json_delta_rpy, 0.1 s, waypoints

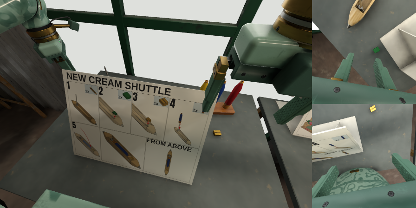R 333 -102 1123, 0 0 -100, 0 -100 0, 110. L 491 403 1012, 3 -7 -100, -77 -63 3, 42. Camera 173 16 1294, 63 14 -76, 21 -98 0

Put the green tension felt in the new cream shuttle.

{"right": {"position": {"x": 0.0, "y": 0.0, "z": -0.5}}, "left": {"position": {"x": -14.9, "y": 0.1, "z": -33.2}, "rotation": {"roll": -0.8, "pitch": -0.8, "yaw": -13.4}}}
